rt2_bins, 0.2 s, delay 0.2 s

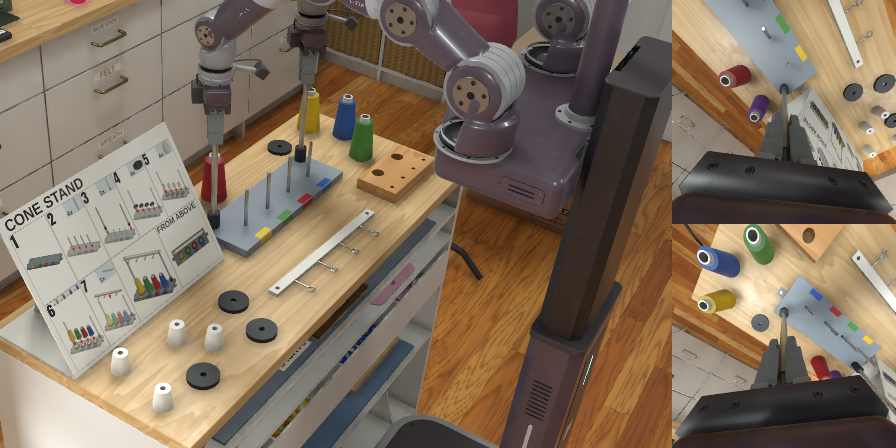R 577 -133 218, 0 0 -100, -73 68 0, 11. L 579 196 219, 0 0 -100, -66 75 0, 11. Base. Camera -371 1495 1188, 37 -72 -59, -85 -51 9

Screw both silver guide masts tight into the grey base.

0 128 128 128 129 128 45 254 128 128 129 127 130 44 254 128 128 128
